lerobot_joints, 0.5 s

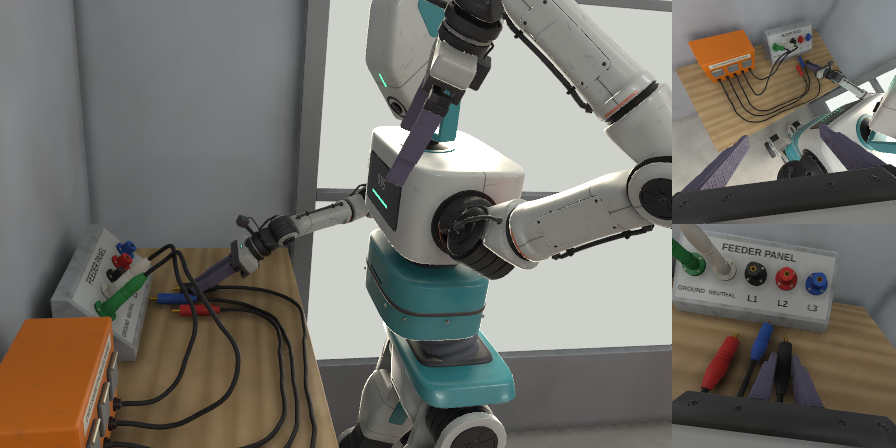R joints -17 51 -9 119 8 -41 -134, 488 -353 22, 81 -1 -59, -1 -100 0, 26. L joints 29 128 31 105 -15 103 24, 197 240 551, 19 -39 -90, -37 -88 30, 128. Torso joints 382. Base. Camera 464 995 751, -21 -90 -38, -98 20 8
{"right_j1.pos": -17.4, "right_j2.pos": 50.6, "right_j3.pos": -9.3, "right_j4.pos": 119.0, "right_j5.pos": 7.6, "right_j6.pos": -41.4, "right_j7.pos": -134.4, "right_grip.pos": 20, "left_j1.pos": 29.3, "left_j2.pos": 127.9, "left_j3.pos": 30.7, "left_j4.pos": 105.0, "left_j5.pos": -14.6, "left_j6.pos": 103.5, "left_j7.pos": 24.4, "left_grip.pos": 100, "t1.pos": 381.8, "forward.pos": 0.0, "left.pos": 0.0, "turn_left.pos": 0.0}

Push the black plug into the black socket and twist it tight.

{"right_j1.pos": 2.1, "right_j2.pos": 54.2, "right_j3.pos": -12.1, "right_j4.pos": 124.3, "right_j5.pos": 31.3, "right_j6.pos": -66.4, "right_j7.pos": -138.1, "right_grip.pos": 0, "left_j1.pos": 29.4, "left_j2.pos": 127.7, "left_j3.pos": 30.6, "left_j4.pos": 105.2, "left_j5.pos": -14.7, "left_j6.pos": 103.4, "left_j7.pos": 24.4, "left_grip.pos": 100, "t1.pos": 382.5, "forward.pos": 0.0, "left.pos": 0.0, "turn_left.pos": 0.0}
